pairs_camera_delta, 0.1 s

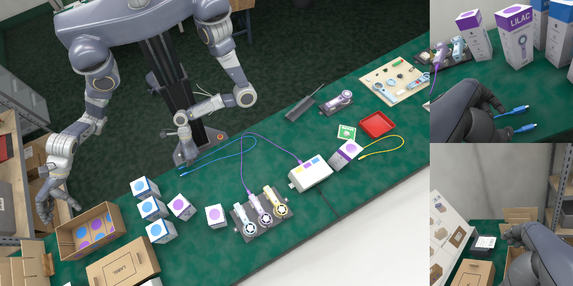R -509 237 756, 34 88 32, -92 38 -6, 93, tips 15 -7 124, 21 101 125, 3 100 125, -13 101 122, -27 98 106. L -148 96 1137, -21 57 79, -52 -75 41, 12, tips 15 -27 125, 15 -65 125, 6 -43 74, -10 -40 66, -21 -39 60. Base. Camera 1111, -12 -43 -90

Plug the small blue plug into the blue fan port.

R: position x=+0 y=+0 z=+0 rotation rx=+0.0 ry=-0.1 rz=+0.0 grip=+1 thumb thumb_x=+0 thumb_y=+0 thumb_z=+0 index index_x=+0 index_y=+0 index_z=+0 middle middle_x=+0 middle_y=+0 middle_z=+0 little little_x=+0 little_y=+3 little_z=-1 | L: position x=-2 y=-2 z=+4 rotation rx=-0.5 ry=+2.0 rz=+4.1 grip=-1 thumb thumb_x=+1 thumb_y=+0 thumb_z=+0 index index_x=+0 index_y=+0 index_z=+0 middle middle_x=+0 middle_y=+0 middle_z=+0 ring ring_x=+0 ring_y=+0 ring_z=+0 little little_x=+0 little_y=-1 little_z=+0 | base forward=+0 left=+0 turn_left=+0.0
